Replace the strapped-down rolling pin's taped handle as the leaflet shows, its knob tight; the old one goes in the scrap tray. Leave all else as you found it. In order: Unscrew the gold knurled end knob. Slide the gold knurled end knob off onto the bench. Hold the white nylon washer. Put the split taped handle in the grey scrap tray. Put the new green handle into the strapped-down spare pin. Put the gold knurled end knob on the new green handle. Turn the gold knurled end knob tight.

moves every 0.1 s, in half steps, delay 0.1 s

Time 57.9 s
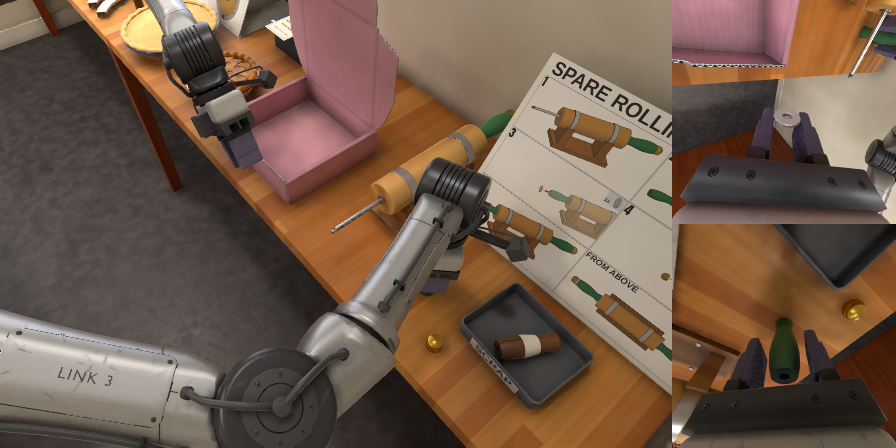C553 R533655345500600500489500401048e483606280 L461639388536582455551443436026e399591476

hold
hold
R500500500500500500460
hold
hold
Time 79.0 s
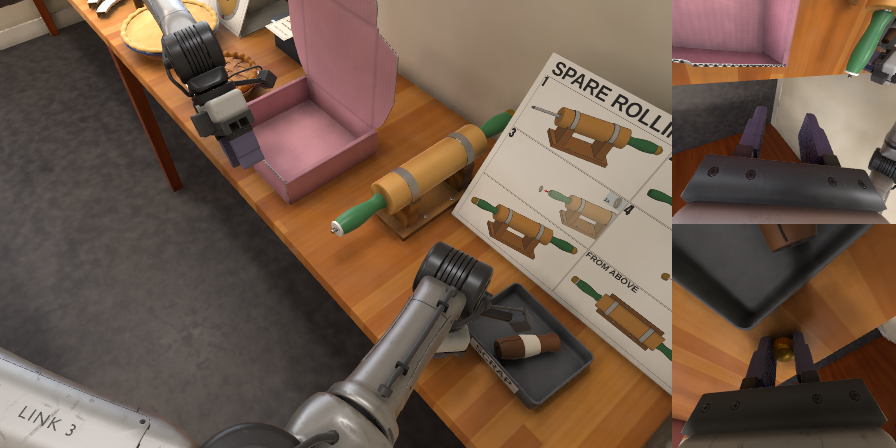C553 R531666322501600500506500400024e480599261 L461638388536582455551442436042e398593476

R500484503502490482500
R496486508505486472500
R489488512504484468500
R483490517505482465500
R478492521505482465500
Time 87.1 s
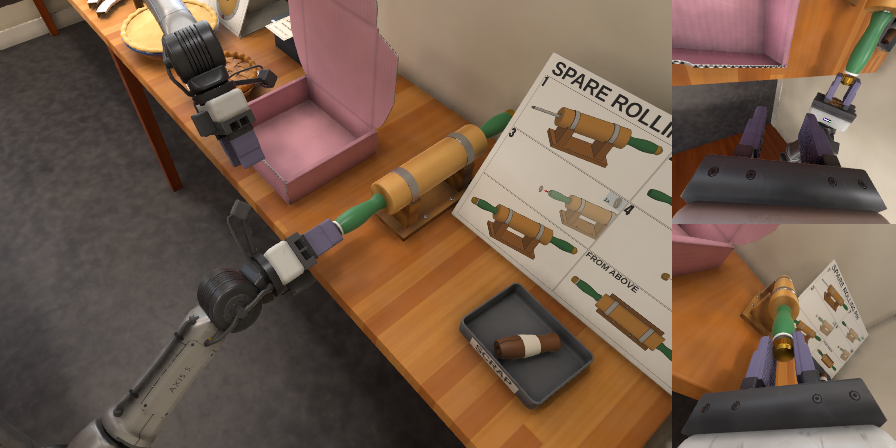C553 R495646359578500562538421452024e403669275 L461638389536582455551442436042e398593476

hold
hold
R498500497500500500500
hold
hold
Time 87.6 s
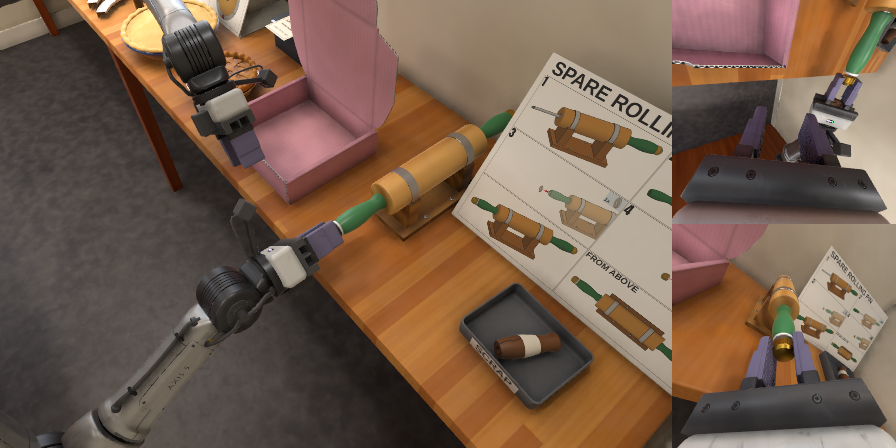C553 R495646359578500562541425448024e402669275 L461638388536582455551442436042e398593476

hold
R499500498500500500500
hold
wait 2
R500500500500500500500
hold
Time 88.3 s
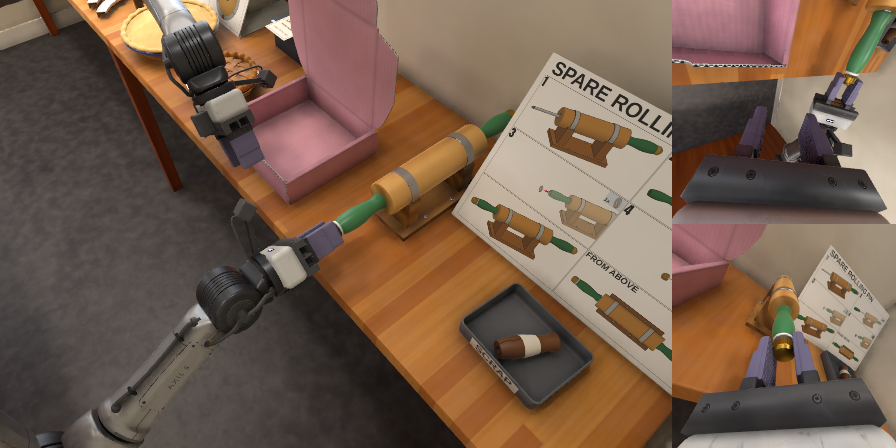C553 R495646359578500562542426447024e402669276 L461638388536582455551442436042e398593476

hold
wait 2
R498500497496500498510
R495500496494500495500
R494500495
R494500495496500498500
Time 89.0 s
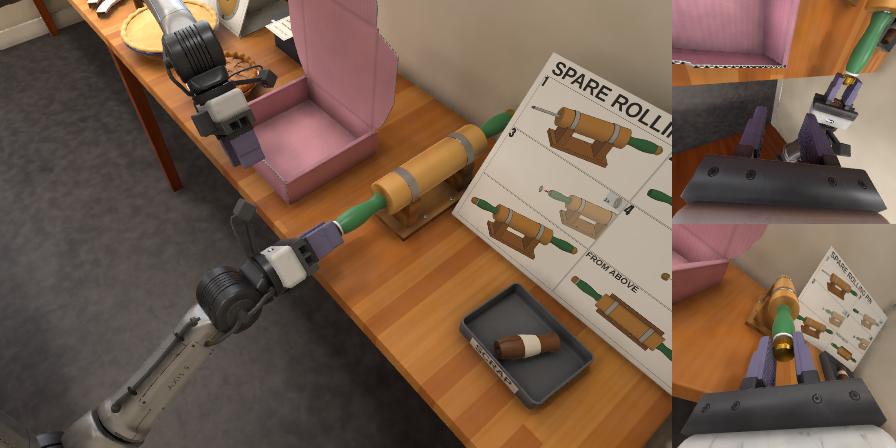C553 R495646359578500562540424449025e402669275 L461638389536582455551442436042e398593476

R495500496495500496500
R498500501486500490500
R502500503458500468500
R501500502429500445500e537486459
R500500497414500433500
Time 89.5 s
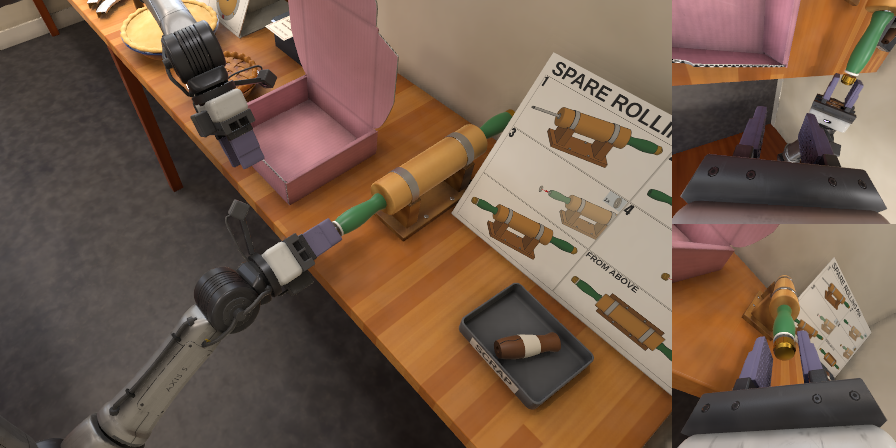C553 R495646359578500562521406473034e406667271 L461638388536582455551442436042e398593476

R500500497409500430500
R502500499410500431500e560474450
R501500502410500431500
R501498502412500430500e569462452
R500500500413498432500
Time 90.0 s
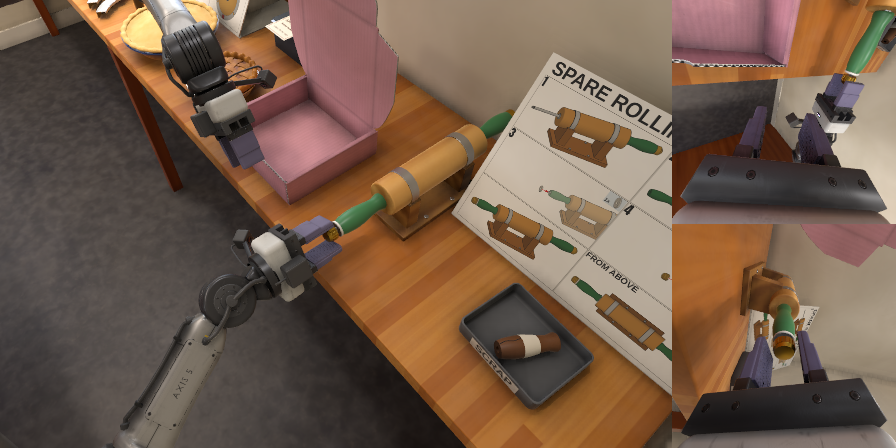C553 R495646358579500562461423550034e421660258 L461638388536582455551442436042e398593476

R502500499411500433500
R500500500411500433500e570454468
R501500502411500433500
R501500502410500431500
R500500500410500431500e562454483
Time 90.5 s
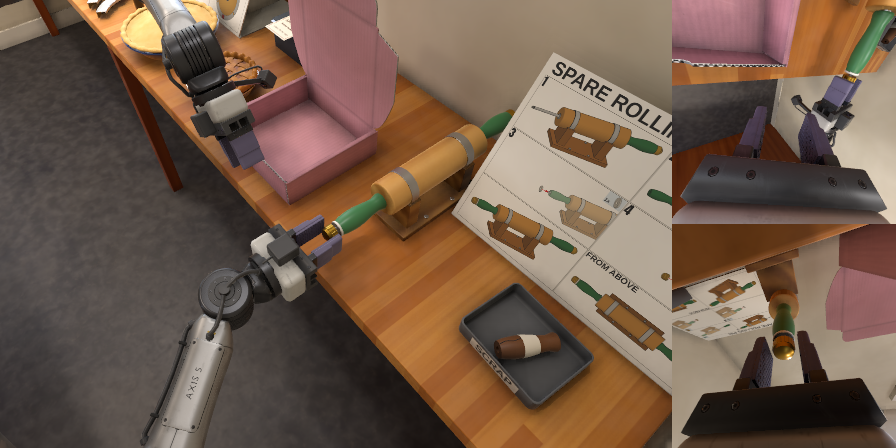C553 R495646358579500562439513578034e438649251 L461638388536582455551442436042e398593476

R500500500410500431500
R502500499410500431500
R501500502410498431500e545458495
R501500502410498431500
R503500500410500431500
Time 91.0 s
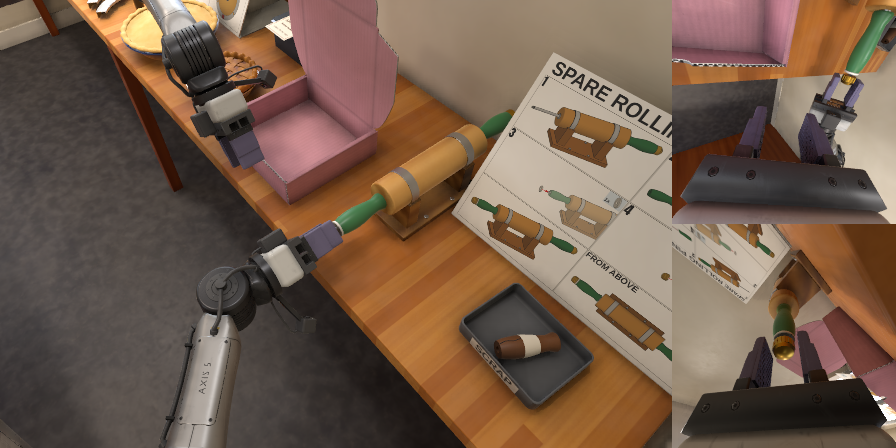C553 R495646358578500562475591532034e451638249 L461638388536582455551442436042e398593476

R500500500413500432500e537466503
R498500501410500431500
R500500500410500431500
R501500502410500431500e532468507
R500500500410500431500
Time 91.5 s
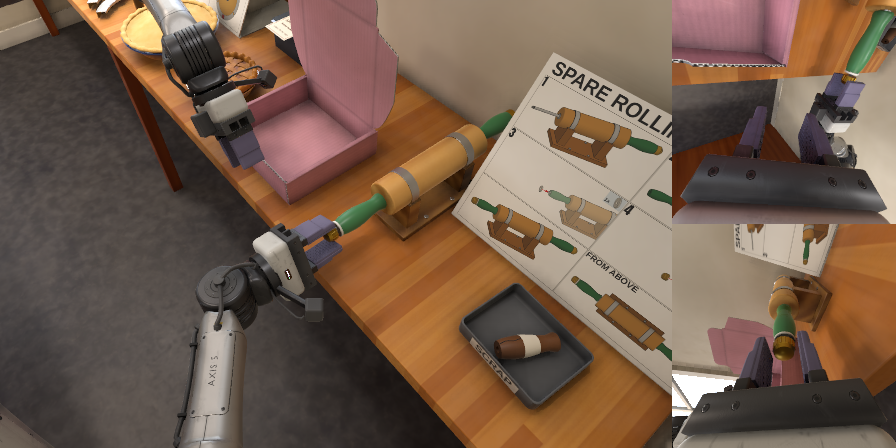C553 R495646358578500562535583456034e460629250 L461638388536582455551442436042e398593476

R500500500410500431500e531466510
R500500500410500431500
R501500502412500430500
R501500502410500431500e526470513
R501500502410500431500
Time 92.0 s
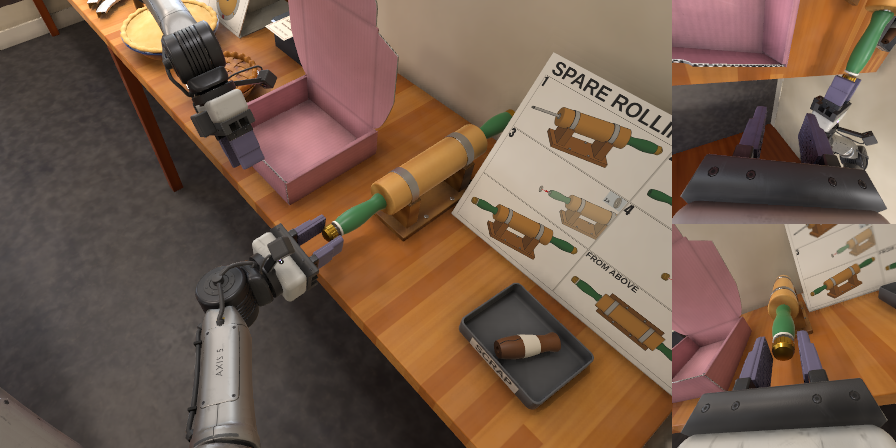C553 R495646358579500562562496421034e467621252 L461638388536582455551442436042e398593476

R501498502409498430500
R500500500409498430500e525468514
R500500500410500431500
R500500500416500437500
R501500502447500459500
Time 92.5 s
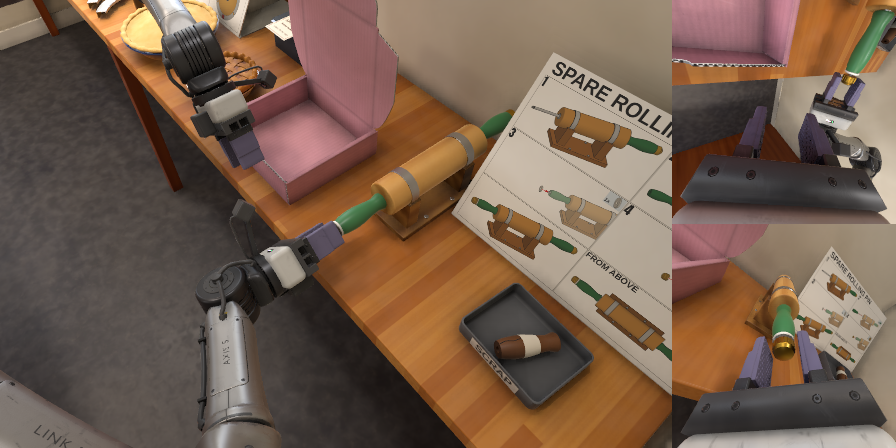C553 R495646358578500562531413461034e473614256 L461638388536582455551442436042e398593476

R500500500478500483500
hold
hold
R500500500500500500467
hold
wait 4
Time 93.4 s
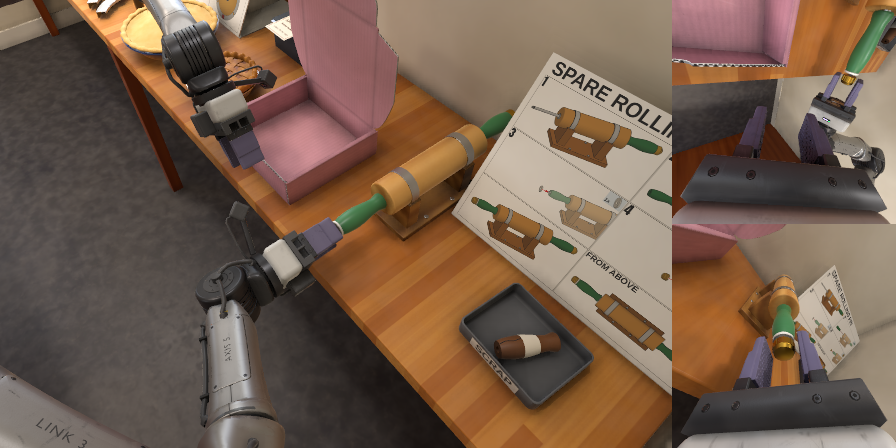C553 R495646358578500562524408470034e473613256 L461638388536582455551442436042e398593476

hold
hold
R500500500506500505500
R500500500537500528500e495508496
R500500500570500554500
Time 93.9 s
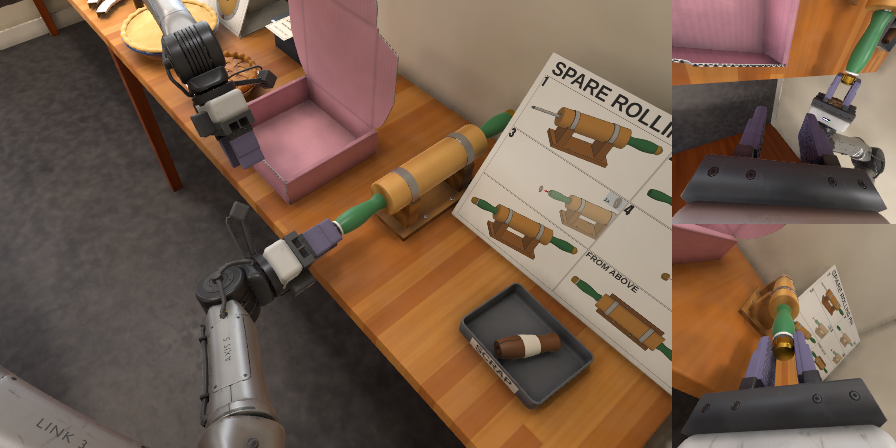C553 R495646358578500562527410466025e473614256 L461638388536582455551442436042e398593476

R500500500587500568500
R500500500590500569500
R500498500590500569500e476528487
R500498500591500570500
R500498500591500570500
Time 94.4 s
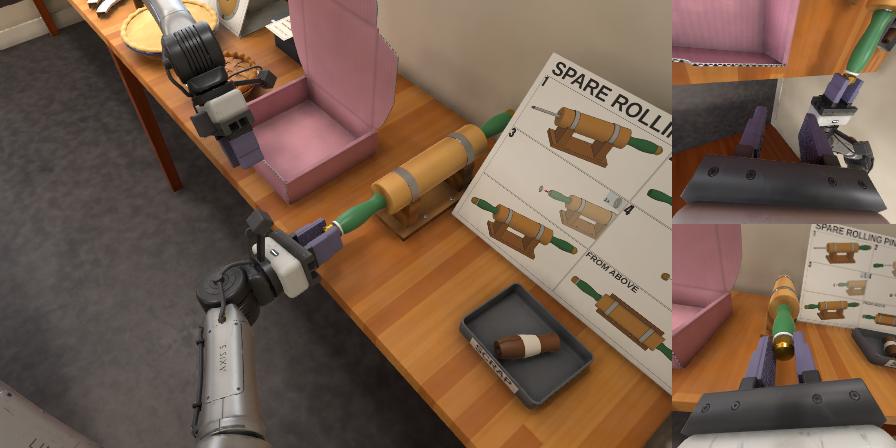C553 R495646359578500562562486422025e467621252 L461638388536582455551442436042e398593476

R500498500591500570500e476528490
R500498500590500569500
R500498500590500569500
R500498500591500570500
R502500499591500570500e473528492
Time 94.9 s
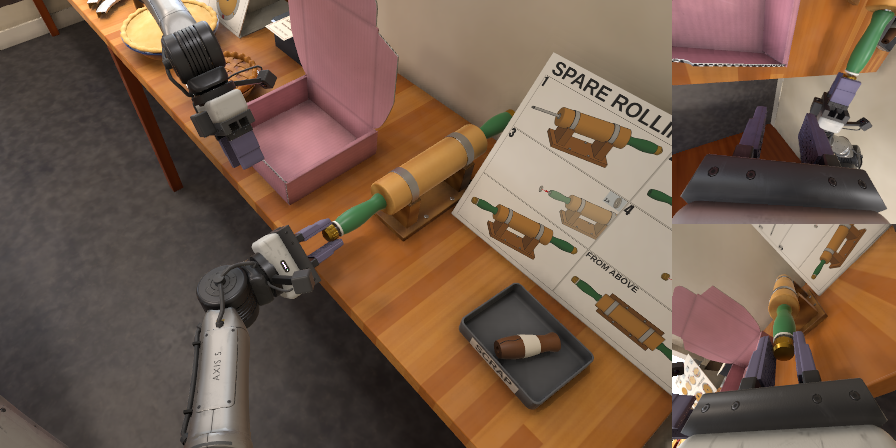C553 R495646359578500562539578451025e459630250 L461638388536582455551442436042e398593476

R502500499591500570500
R502500499591500570500
R502500499590500569500e464534498
R502500499588500570500
R502500499591500570500
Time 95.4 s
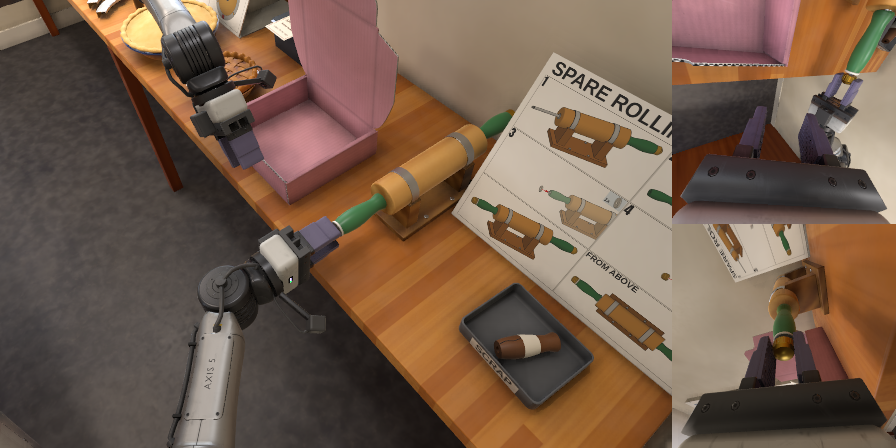C553 R495646359578500562479594527025e451638249 L461638388536582455551442436042e398593476

R502500499591500570500e456540504
R500500500590500571500
R500500500588500570500e453540509
R500500500591500570500
R500500500591500570500e442544519
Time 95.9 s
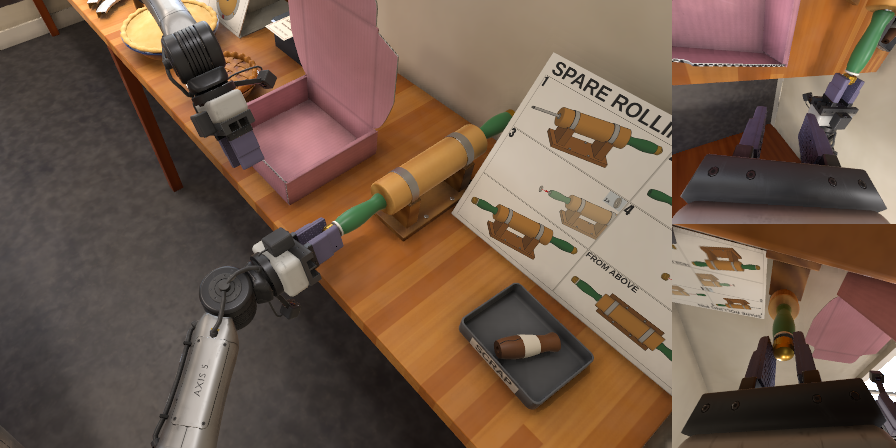C553 R495646359578500562439520577025e438649251 L461639388536582455551442436042e398593476

R500500500591500570500
R500500500588500570500
R501500502588500570500e434542534
R501500502590500569500
R501500502591500570500e435538543
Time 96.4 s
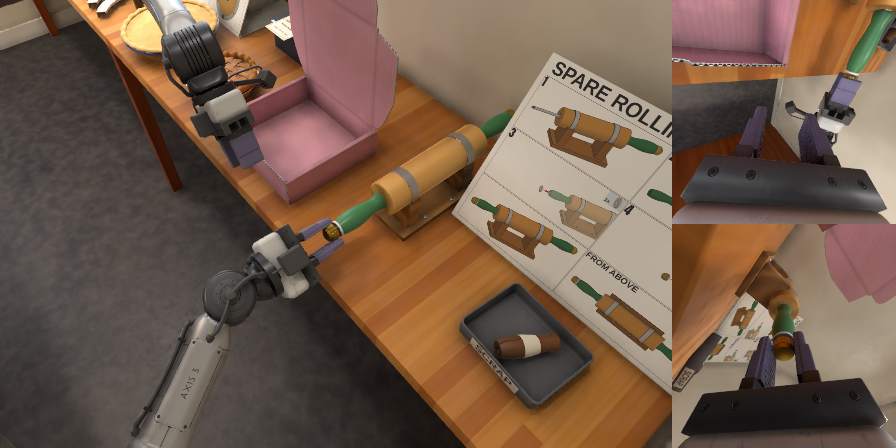C553 R495646359578500562458426553025e421660259 L461638388536582455551442436042e398593476

R500500500591500570500
R500500500590500569500e443528548
R501500502588500570500
R501500502588500570500
R501500502585500565500e454516549
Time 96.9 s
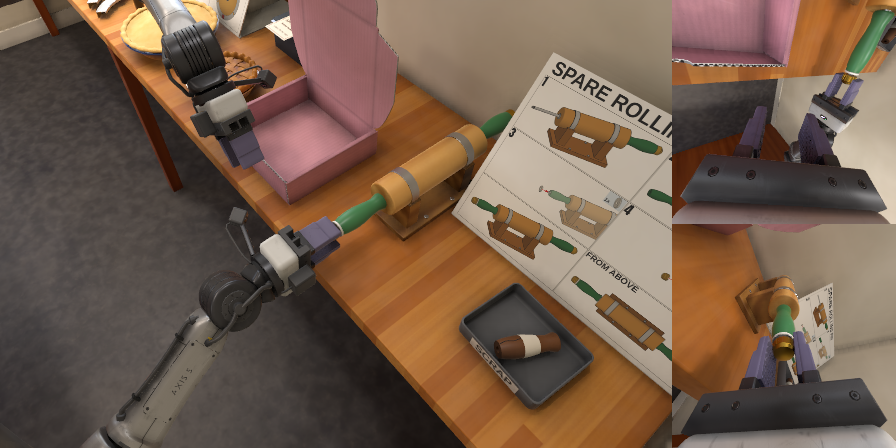C553 R495646359578500562518404477025e406668271 L461638388536582455551442436042e398593476

R500500500553502541500
hold
R500500500502500503500
hold
hold
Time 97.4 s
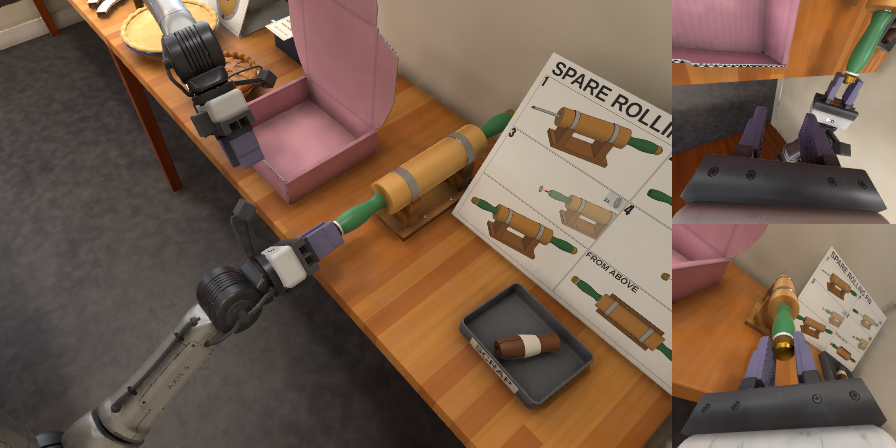C553 R495646359578500562541424449025e402669275 L461638388536582455551442436042e398593476

R500500500499500498510
R500500500499500498508
hold
R500500500497500500500
R500500500495500496500
R500498500488500489500
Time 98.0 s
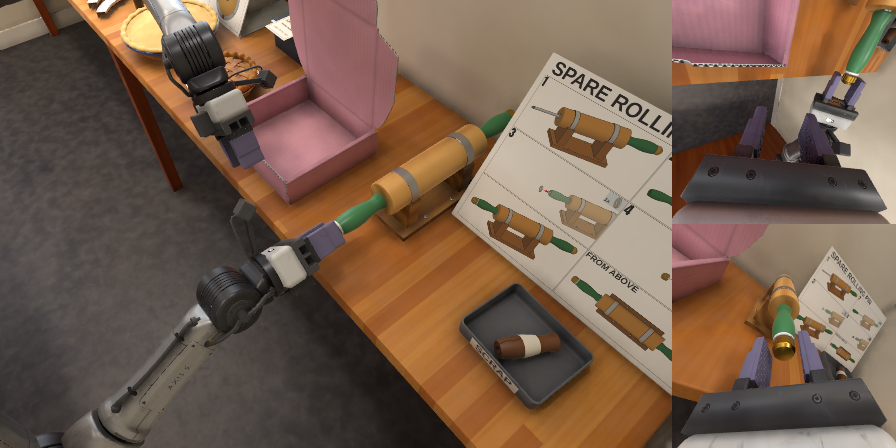C553 R495646359578500562539423450033e403669275 L461638388536582455551442436042e398593476

R500500500458500468500
R500500500429500445500e542486458
R502500499413500432500
R502500499410500431500
R500500500410500431500e560472450
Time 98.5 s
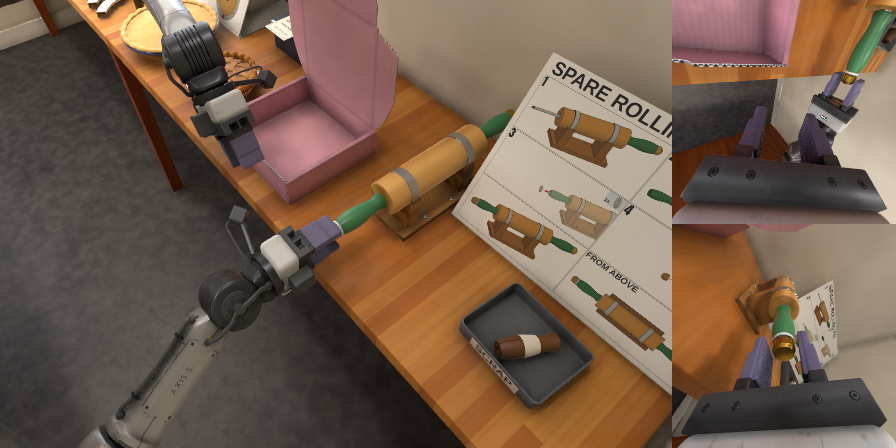C553 R496646359579500562496400505033e412665266 L461638388536582455551442436042e398593476

R498500501410500431500
R500500500411500433500e569462452
R500500500411500433500
R502498499412498430500e572454459
R500500500410498431500
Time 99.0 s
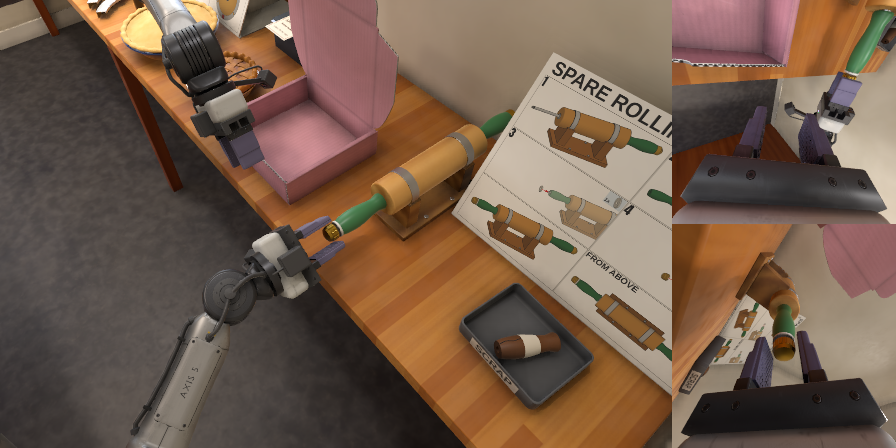C553 R495646359578500562445454569033e429656254 L461638388536582455551442436042e398593476

R500500500410500431500e569450473
R501500502410500431500
R501500502411500433500
R500500500410500431500e554456489
R500500500410500431500
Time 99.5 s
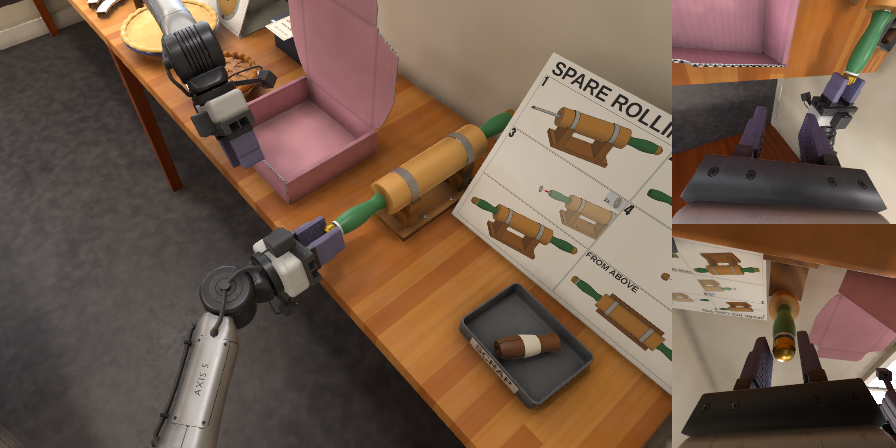C553 R495646359579500562447551567033e445644250 L461638388536582455551442436042e398593476

R500500500410500431500
R501500502410500431500e543460499
R500500500411498433500
R500500500410498431500
R500500500410500431500e535466505
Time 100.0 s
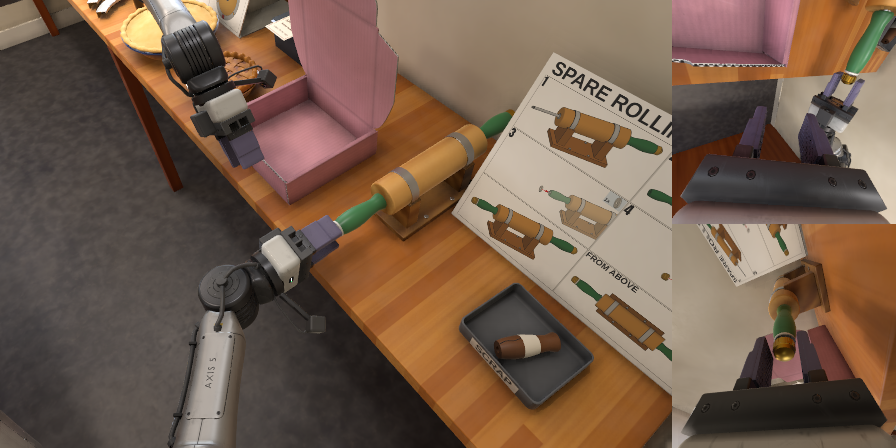C553 R495646359578500562499600501033e455634249 L461638388536582455551442436042e398593476

R500500500412500430500
R501500502412500430500
R500500500410500431500e530468508
R500500500409500430500
R500500500410500431500
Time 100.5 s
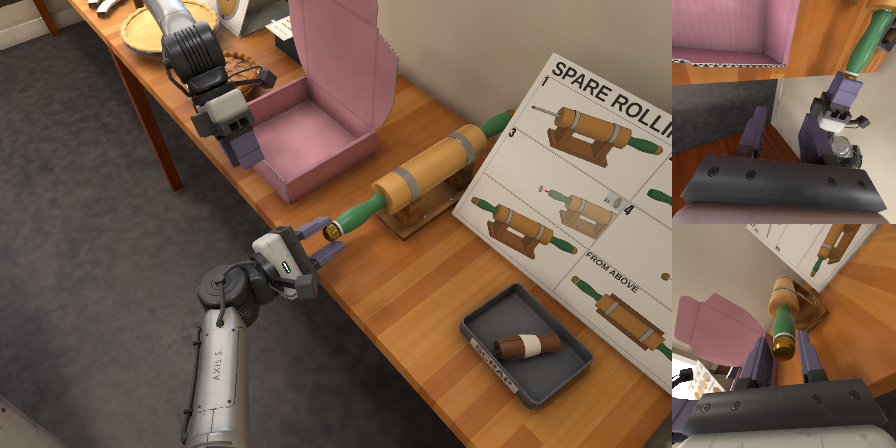C553 R495646359578500562553553434033e463625251 L461639388536582455551442436042e398593476

R500500500410500431500e528468512
R498500501410500431500
R501500502410500431500
R501500502410500431500e525468514
R500498500410500431500
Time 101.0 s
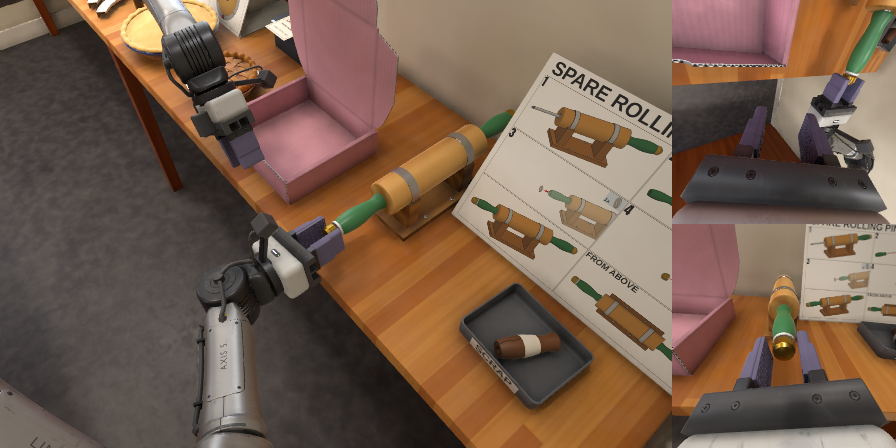C553 R495646359579500562556456429033e470618254 L461638388536582455551442436042e398593476

R500498500410500431500
R500500500415500435500e524470517
R500500500446500458500
hold
R500500500496500498500
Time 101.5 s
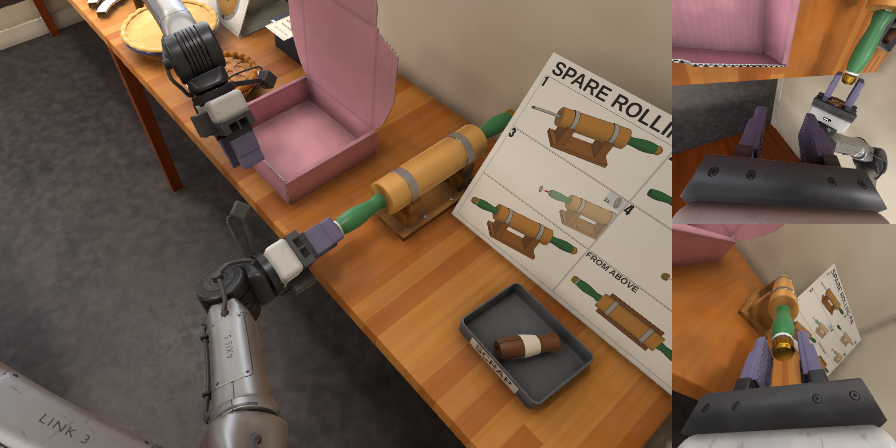C553 R495646359579500562524408469033e474612257 L461638388536582455551442436042e398593476

hold
hold
R500500500501500502467
hold
hold
hold
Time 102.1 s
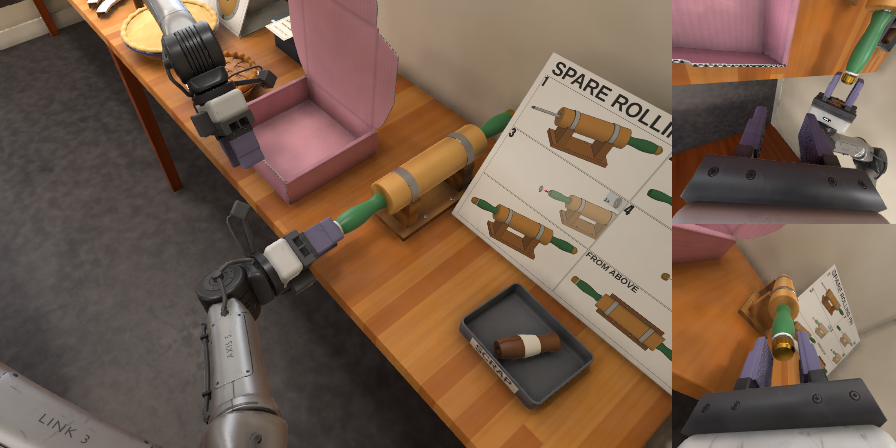C553 R495646359579500562525408469033e474612257 L461638388536582455551442436042e398593476

hold
hold
R500500500507500503500
R501500502536500526500
R501500502570500554500
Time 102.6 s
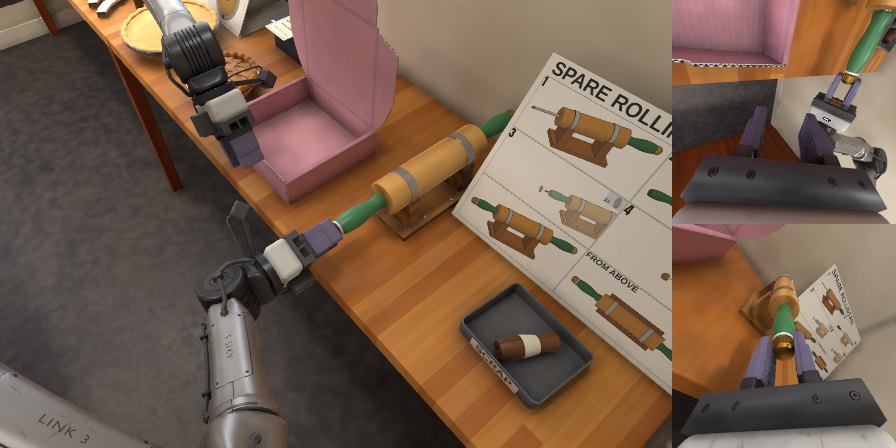C553 R495646359578500562527410466025e474613257 L461638388536582455551442436042e398593476

R501500502587500568500e477530485
R500500500591500570500
R500500500591500570500
R500500500590500569500e476528487
R500500500590500569500
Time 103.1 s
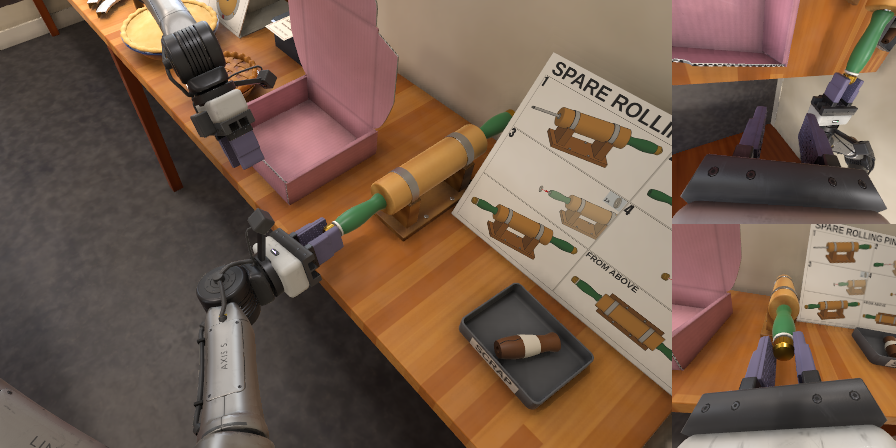C553 R495646359578500562562486422025e467621253 L461638388536582455551442436042e398593476

R501500502591500570500
R501500502591500570500e476530490
R500500500591500570500
R500500500590500569500
R500500500591500570500e471530494
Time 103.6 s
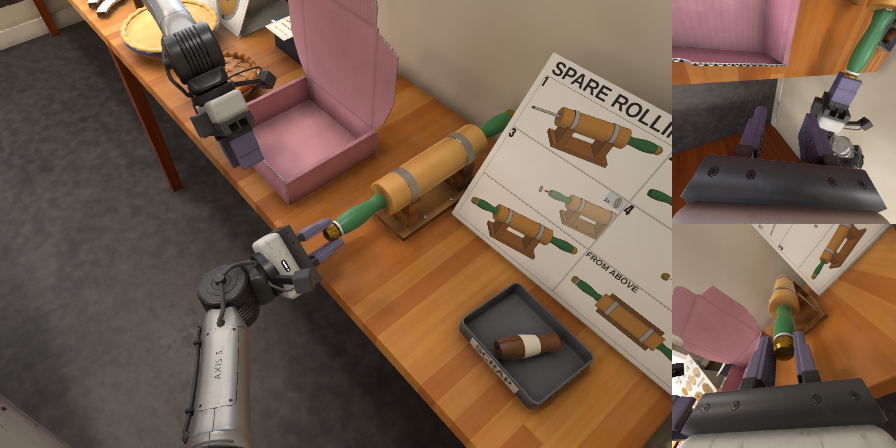C553 R495646359578500562539578451025e460629250 L461639388536582455551442436042e398593476

R502500499591500570500
R503500500591500570500
R501500502591500570500e466534497
R503500500591500570500
R502500499588500570500
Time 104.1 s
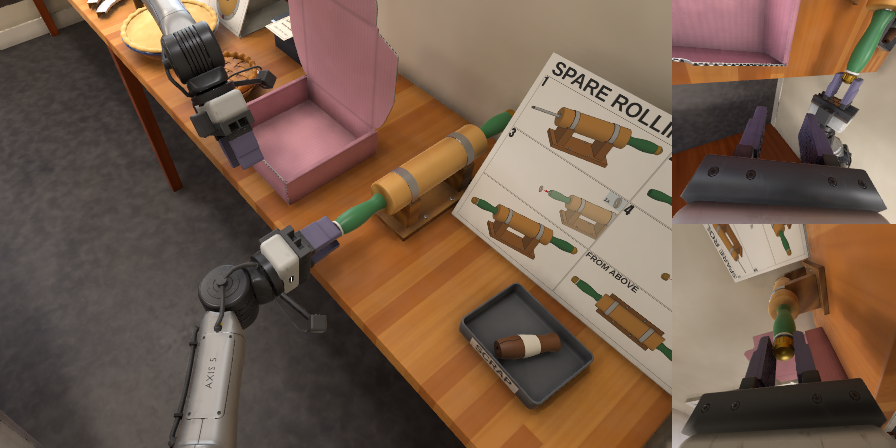C553 R495646359578500562479594527025e452638249 L461639388536582455551442436042e398593476

R500500500590500571500e458538503
R500500500591500570500
R501500502591500570500e453540509
R501500502588500570500
R501500502588500570500
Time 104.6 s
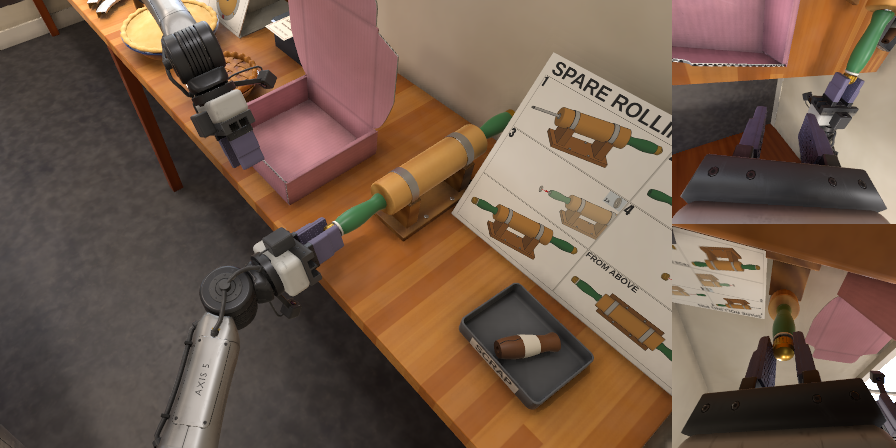C553 R495646359578500562439519577025e439648251 L461638388536582455551442436042e398593476

R501500502591500570500e439546521
R501500502591500570500
R501500502591500570500
R501500502591500570500e431542541
R501500502591500570500
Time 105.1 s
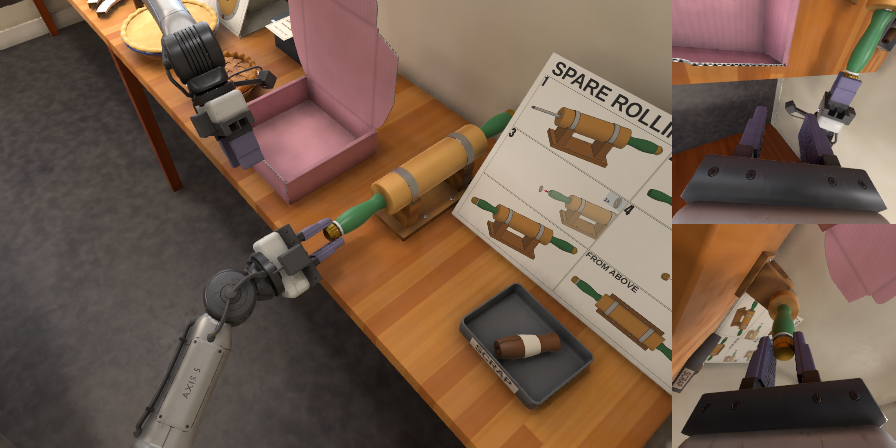C553 R496646359578500562459425552025e422660259 L461639388536582455551442436042e398593476

R501500502588500570500e439534545
R501500502588500570500e443530548
R501500502588500570500
R501500502588502570500e450520550
R501500502583502566500
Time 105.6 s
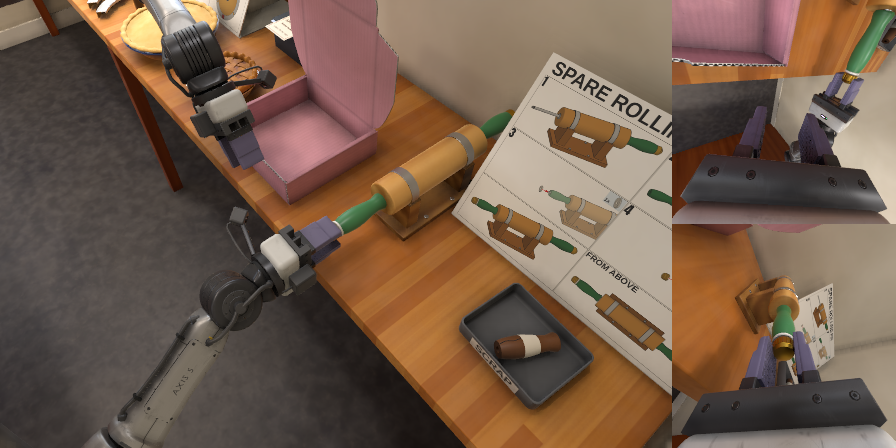C553 R496646359578500562518404477025e407667271 L461638388536582455551442436042e398593476

R501500502553500541500
R501500502522500517500
hold
hold
R501500502499500498510
